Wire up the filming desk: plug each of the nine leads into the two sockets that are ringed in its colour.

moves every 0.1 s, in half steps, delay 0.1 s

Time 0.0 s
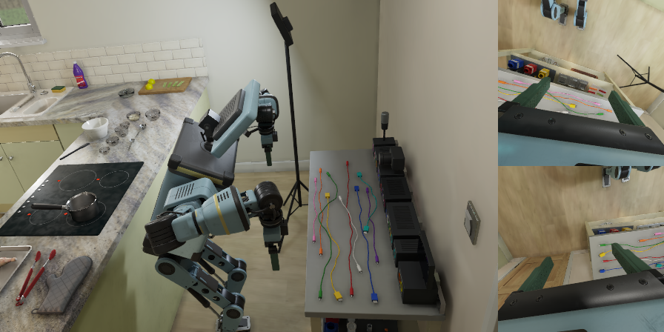C532 R491732491501600500505500600110e415694482 L492748657500600499504501600110e490713733

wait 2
R499506497500502500500
R498516493502504501500
R495526490504508499500e497532484
R495538490506510500500e499546478
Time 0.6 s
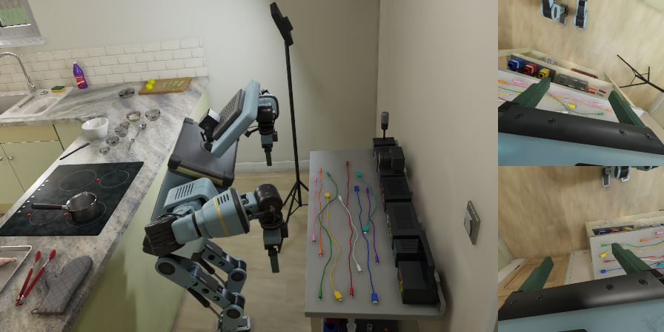C532 R490735490501600501507499600110e415695481 L492748657500600499504501600110e490713733

R497548491506510500500e499552478
R499556496508512501500e501560477
R506564502508512503500e508570475
R511570510508512503500e518576477
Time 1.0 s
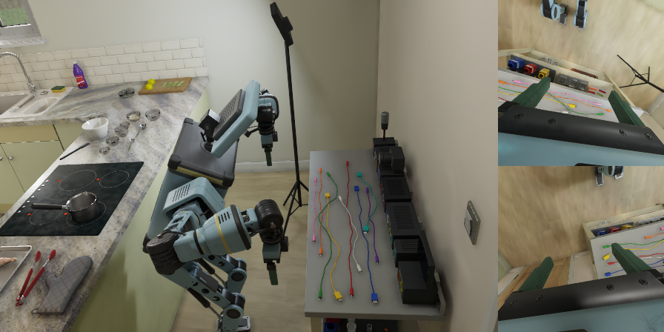C532 R490746488501600507515493599110e415706476 L492748657500600499504501600110e490713733

R518574523508510503500e528584480
R526574536508506503500e535584484
R534572549506504502500e550582489
R543566561e561582495
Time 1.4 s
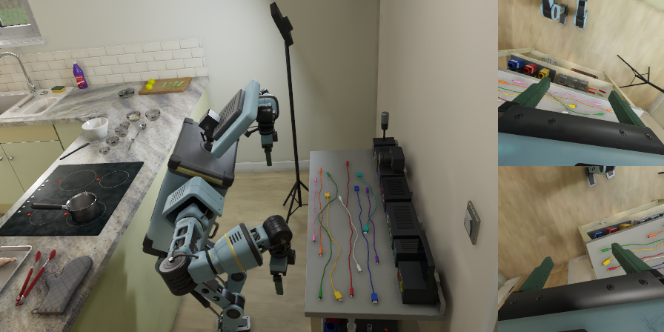C532 R495762494500599513522488597110e420724472 L492748657500600499504501600110e490713733

R547558573501498498500e568576504
R550548582499494496500e576564513
R550538591497492495500e582554519
R547524592494492494500e585540524
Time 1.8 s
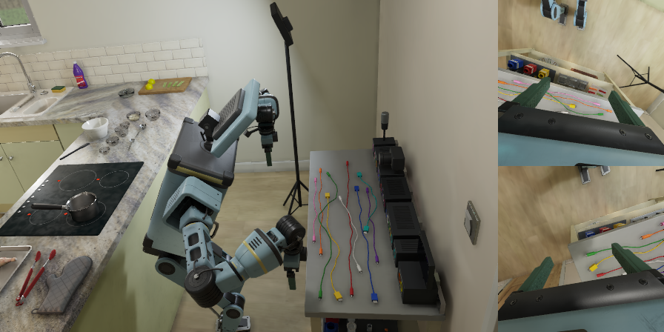C532 R505774511501599513519487597110e435740473 L492748657500600499504501600110e490713733

R545516591492490491500e583526528
R540508587491490490500e578516531
R535502584491490489500e573510533
R529496575491492489500e565504532
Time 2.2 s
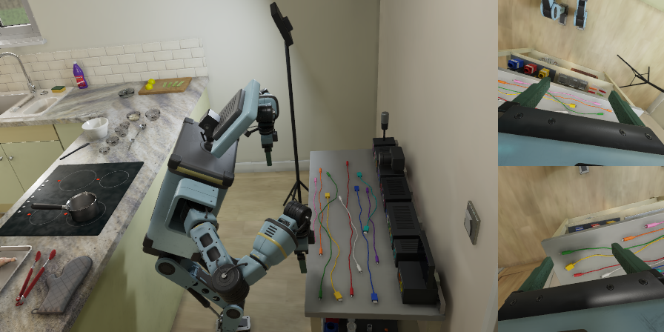C532 R515777530506600506512493599110e454747479 L492748657500600499504501600110e490713733

R523494565493492489500e554500529
R518494554493492489500e547494529
R513494542494494492500e535494520
R509494528496496494500e525494515
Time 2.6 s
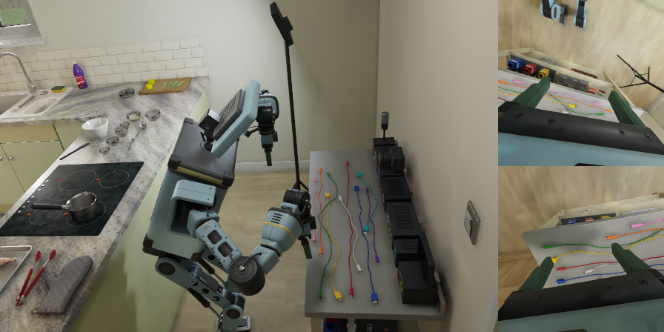C532 R520776544514599500506499600110e467747485 L492748657500600499504501600110e490713733

R506498515
R503500505
hold
hold
L512510508501500498500
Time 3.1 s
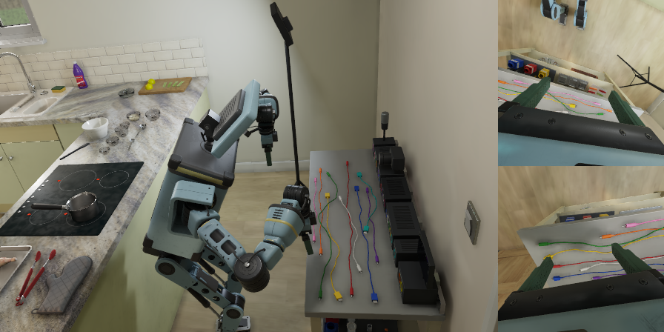C532 R521775547515599499505500600110e470746488 L492748657500600499504501600110e490713733

L528522518
L551540532500500494500
L569554544499500491500
L586570557499502489500
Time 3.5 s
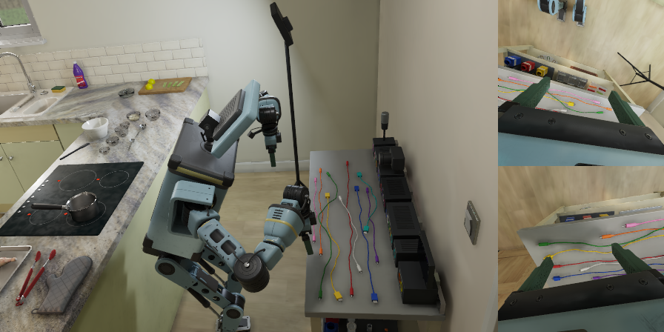C532 R521775547515599499505500600110e470746488 L498753661503600499504501600110e489717736

L599578563501502485500
L594574559501500485500e468538533
L580560550499500489500
L558544534501500492500
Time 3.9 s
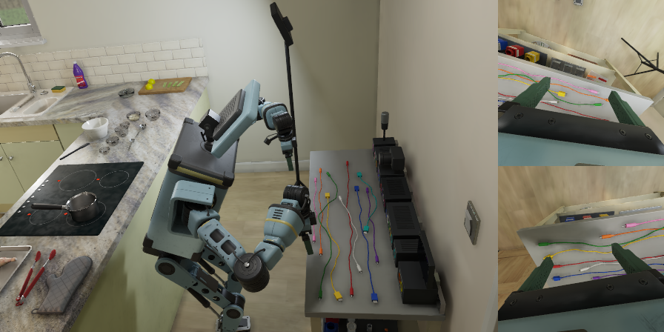C532 R521775547515599499504500600110e470746488 L518768673511599499504500600110e482728744

L537530521500500494500
L520512511
L505504504501500498500
hold
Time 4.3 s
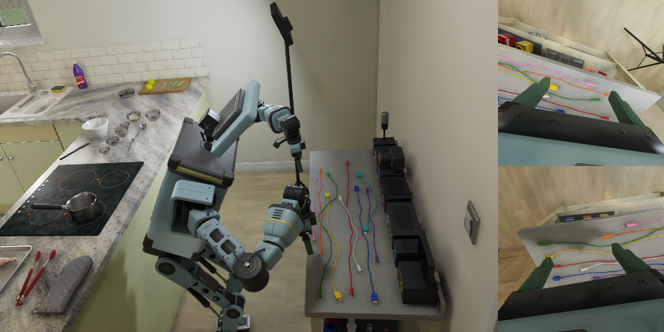C532 R521775547515599499505500600110e470746488 L527775679515599499504500600110e480731746

hold
hold
hold
B503502499
B510507497
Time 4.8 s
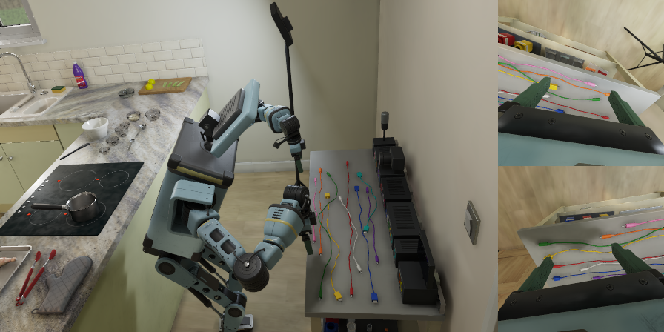C532 R521775547515599499505500600110e470746488 L527775679516599499504500600110e480731746

B521514493
R505500504500500500500 B532522489
B541527486
B546530485
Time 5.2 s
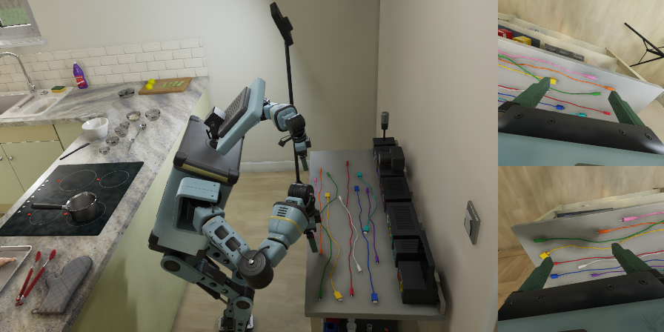C532 R527775549516599499506500600110e476746491 L536775682516599499506500600110e491731750

B547532485
B546531485
B542528486
B535523488
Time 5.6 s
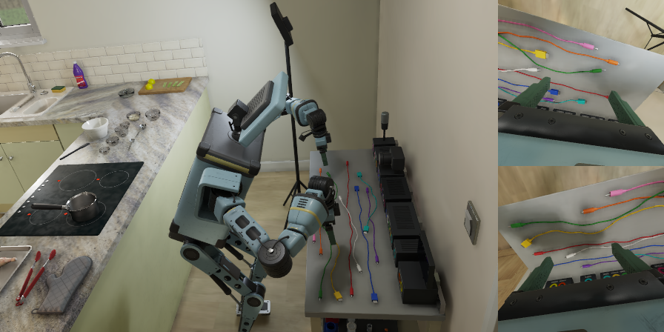C532 R546775557515599498511500599110e491746501 L560775688515599498511500599110e518731758

B525517491
B514510495
hold
hold
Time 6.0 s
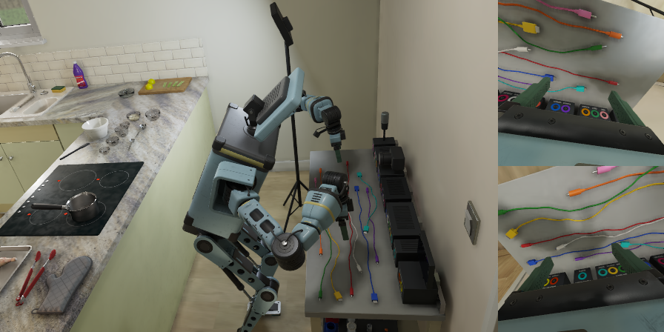C532 R557775560515599498514500599110e500746506 L575776692515599498514500599110e534731763

hold
hold
hold
L502500501
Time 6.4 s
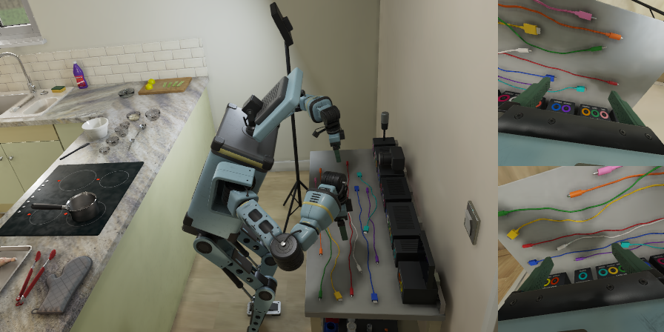C532 R555775560515599498514500599110e499746506 L574775691516599498514500599110e534731763

hold
hold
hold
R509506511500512500460e513494506
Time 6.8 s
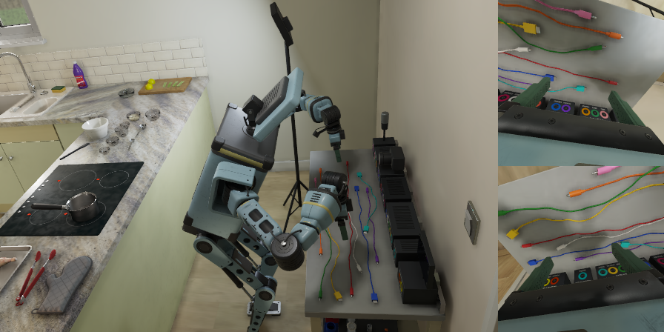C532 R556775560515599498514500599110e500746506 L574775691515599498514500599110e534731763

R520512523500526500460e528490516
R530518536500544500460e545486528
R536522544500560500460e555488537
R537524546500570500460e557484543
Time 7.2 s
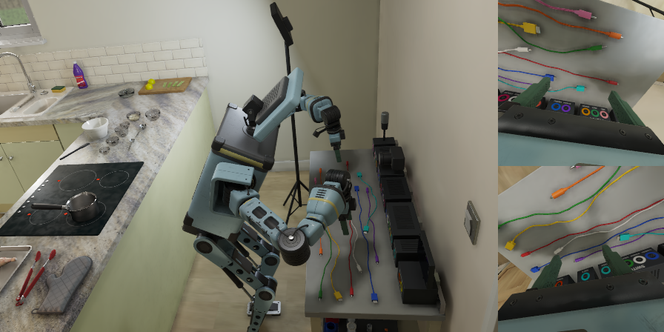C532 R561778566514599494538500593070e505744509 L574775691515599498514500599110e534731763

R534522543500574500471e556484546
R531520540500574500500e547484541
R529520539500576500500e546488545
R530518537500576500500e543498548
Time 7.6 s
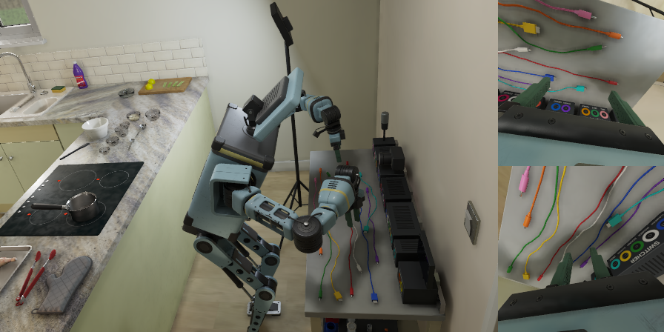C532 R568783575509599488581500559034e517741519 L574775691515599498514500599110e534731763

R529520539502576501500e539492547
R530520542503576499500e537490548
R532522542501576498500e535502552
R535524548500574500500
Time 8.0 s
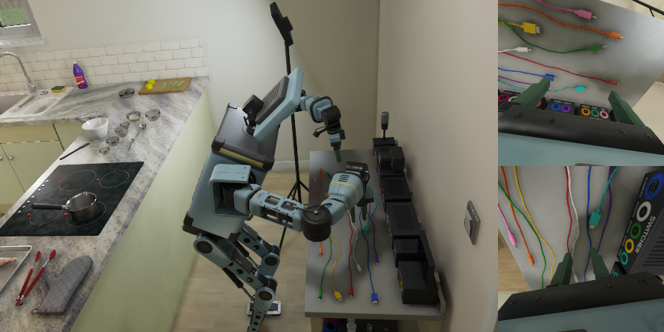C532 R575787584501599486600500505034e526739529 L574775691516599498514500599110e534731763

R538526551500570500500
R535522548501552498500
R529518539501532498500
R518510523501516498500
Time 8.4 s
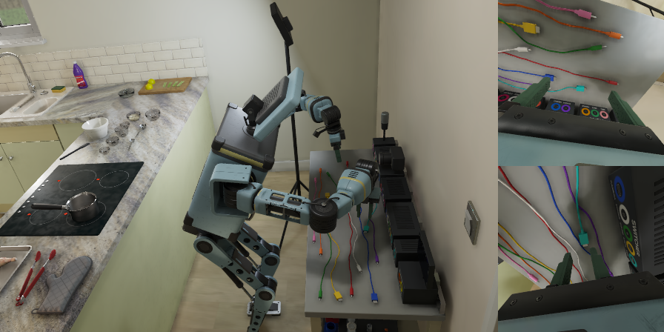C532 R582792594494599487592500461034e534742542 L574775691515599498514500599110e534731763

R508504509
hold
R500500500500500500500
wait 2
R500518494500494500492
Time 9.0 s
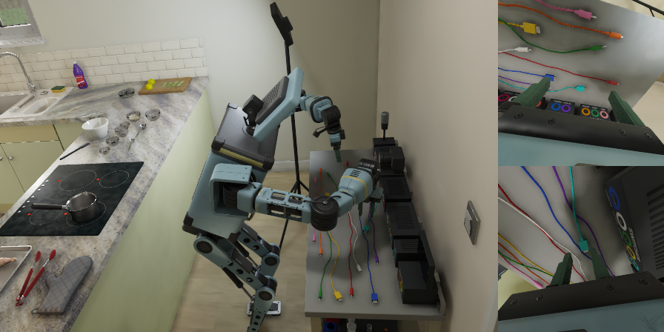C532 R584793596494599488590500457034e535743546 L574775691515599498514500599110e534731763

R500538487500488500500
R501554485500486500500
R499556489500488500500e494520494
R500546494e497514497
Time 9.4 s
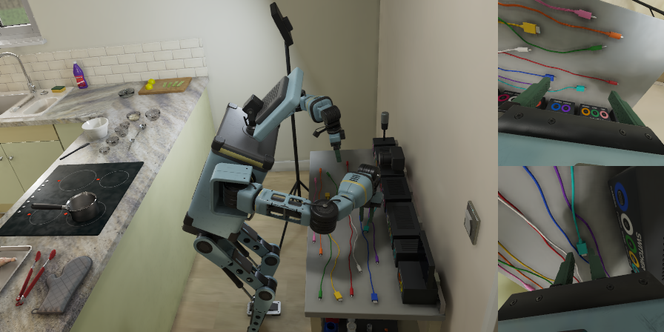C532 R584800594495599487593500463026e534747545 L574775691515599498514500599110e534731763

R501532498500498500500
R500516500
R500504500
hold
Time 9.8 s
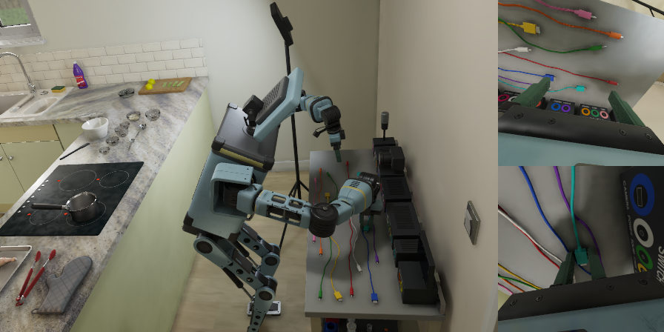C532 R584808593495599487594500466026e534749545 L574775691515599498514500599110e534731763

R500500500500500500474
hold
hold
hold
hold
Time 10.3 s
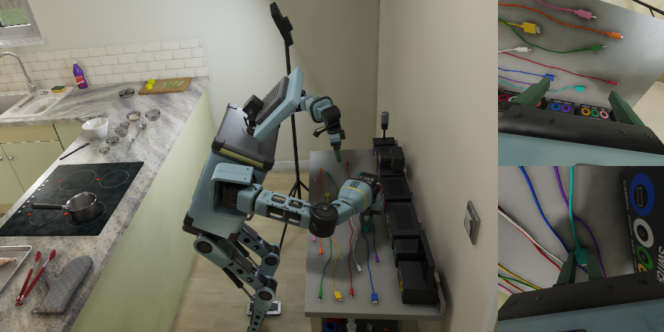C532 R584808593495599487594500466019e534749545 L574775691515599498514500599110e534731763

hold
R500480500 L510506489500490500460
R501458498500498500500 L522514474500478500460
R499432489500490500500 L531522458500458500460
R494422475500482500500 L538526450500442500460
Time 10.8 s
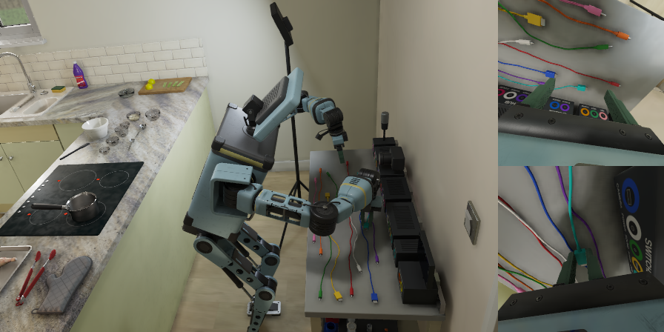C532 R584801593495599487595500467019e534747544 L577777688515599500502500600086e537732760

R488438441500474500500 L541528448500432500460
R482470410499470502500e462476426 L538526450501428498460e546506433
R476490391499464502500e447484413 L536524451501426498468e539504433
R473498385500458500500e436490413 L535522453501428498500e537508434
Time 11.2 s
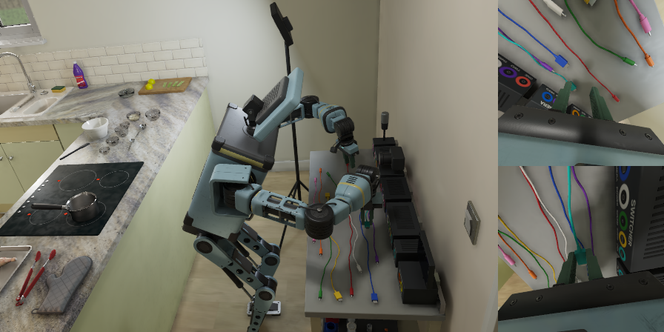C532 R581790578498599486599500487019e529741534 L586783676513599507452500588028e547734746

R474502384500454500500e431494418 L535526453501428498500e534514431
R476502382500452500500e426494425 L536528451501426498500e530516430
R476502382499450502500e424494430 L539528446499428497500e526516424
R474502384499448502500e420494437 L542528444499432497500e522516421
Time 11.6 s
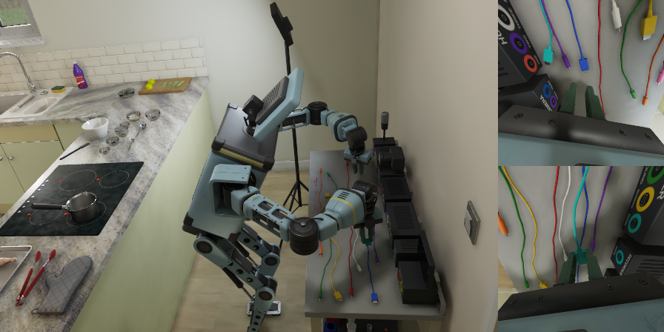C532 R575791553504599486597500522019e514739516 L593789666507599514413500549018e555736730

R474500384500446500500e419494445 L538526450500450500500e516514427
R475500386500448500500e419492452 L529520457500470500500
R478500397500452500500 L517512474499486497500
R483500418499458502500 L507504492
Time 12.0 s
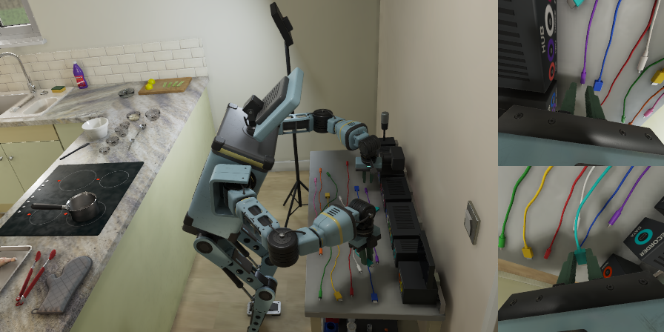C532 R569791528508599489582500558019e496738503 L600794655502599515402499519018e558739714

R500500468499466502500
R516502520500470500500 L502500501
R530502569500464500500
R539500598500458500500
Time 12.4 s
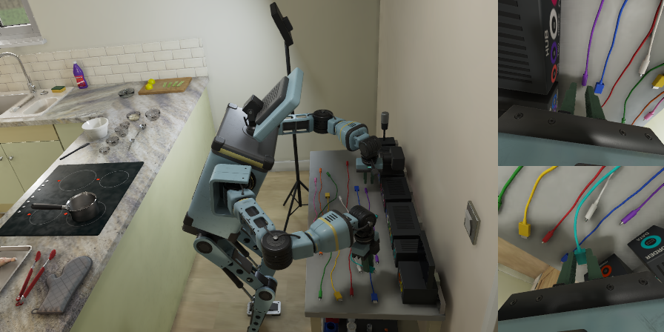C532 R570791524511599491564500577019e492738501 L601794655503599515402500518018e559740713

R543500611500456500500e568500538
R543500616500456500500e571500545
R543500616500458500500e571502551
R543504611500464500500e571504558
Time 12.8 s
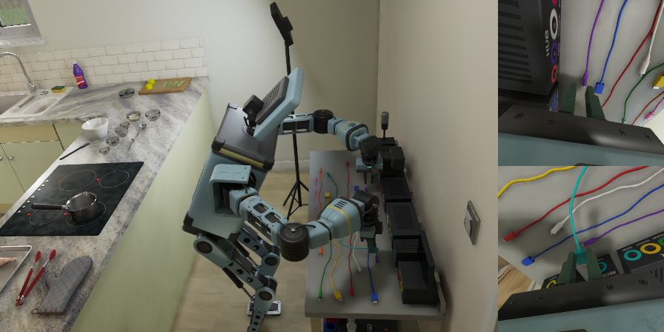C532 R580791549513599495535500594019e506738509 L601794655503599515402500518018e559740713

R548516596501470498500e563508557
R548530575503476499500
R541536541502486501500
R528532511
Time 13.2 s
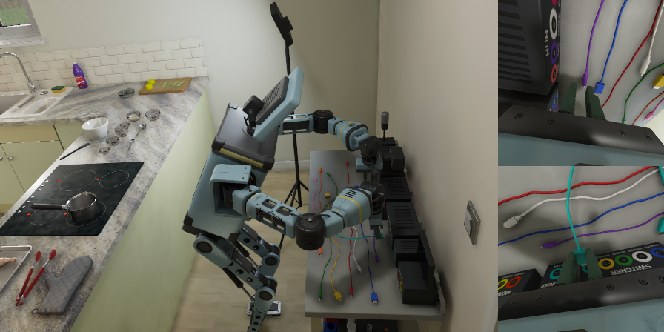C532 R590796567513599498515500599019e520740521 L601794655503599515402500518018e559740713

R515520499
R505508497501500498500
hold
hold
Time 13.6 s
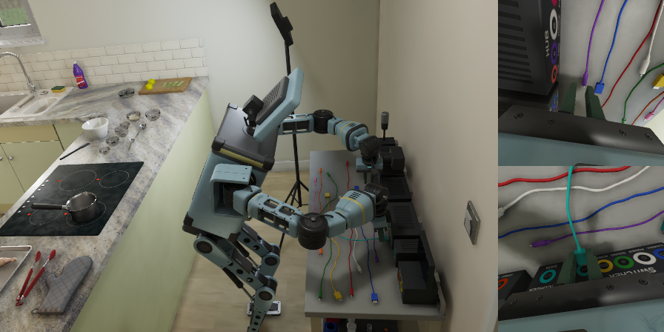C532 R593799568514599498514500599019e522743524 L601794655503599515402500518018e559740713

hold
R507500498 L496518507500494500500
R514500496 L489538513500490500500
R515500499 L488554517502488501500
R513500500 L491556514502488501500
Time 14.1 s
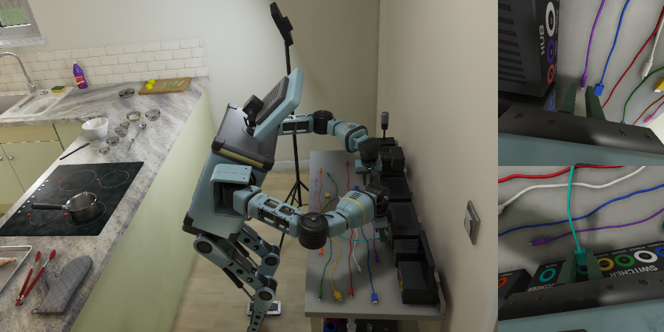C532 R594799567514599498514500599019e523743525 L600798656503599515401500515018e558742714

R513500498 L494548506
R516502497 L497532501
R523502495499500496500 L503518499
R529502495 L503508499498500499482
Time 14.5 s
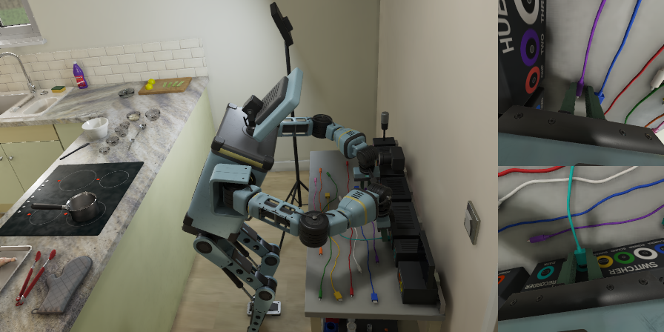C532 R596799567512599499514500599019e524743527 L598808658501599516400500509018e557748715

R534502494
R536502493499500491500 L504502499
R536504493498500487500
R534504494499500483500
